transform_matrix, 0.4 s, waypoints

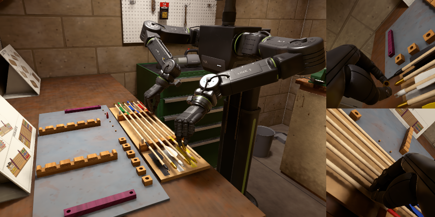R 484 64 60, 0 0 -100, 100 0 0, 0, tips 12 35 104, 20 41 105, 5 41 105, -8 35 51, -18 34 46. L 544 429 96, 21 24 -95, -93 -24 -27, 1, tips 12 -27 104, 14 -46 105, 6 -37 57, -8 -35 51, -18 -33 47. Base. Camera 867 956 445, -41 -84 -36, -90 43 1
right matrix: -0.001 1.000 0.003 0.484 1.000 0.001 -0.004 0.064 -0.004 0.003 -1.000 0.060; gripper: 0.000; thumb: 0.012 0.035 0.104; index: 0.020 0.041 0.105; middle: 0.005 0.041 0.105; ring: -0.008 0.035 0.051; little: -0.018 0.034 0.046
left matrix: 0.292 -0.932 0.215 0.544 -0.941 -0.240 0.238 0.429 -0.170 -0.272 -0.947 0.096; gripper: 0.001; thumb: 0.012 -0.027 0.104; index: 0.014 -0.046 0.105; middle: 0.006 -0.037 0.057; ring: -0.008 -0.035 0.051; little: -0.018 -0.033 0.047
base: 0.000 0.000 0.000

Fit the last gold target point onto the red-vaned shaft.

right matrix: -0.001 1.000 0.003 0.484 1.000 0.001 -0.005 0.064 -0.005 0.003 -1.000 0.060; thumb: 0.013 0.039 0.103; index: 0.020 0.039 0.104; middle: 0.005 0.039 0.104; ring: -0.008 0.035 0.050
left matrix: 0.131 -0.986 0.104 0.494 -0.825 -0.050 0.564 0.458 -0.550 -0.159 -0.820 0.089; gripper: 0.000; thumb: 0.012 -0.032 0.103; index: 0.014 -0.041 0.103; ring: -0.008 -0.035 0.050
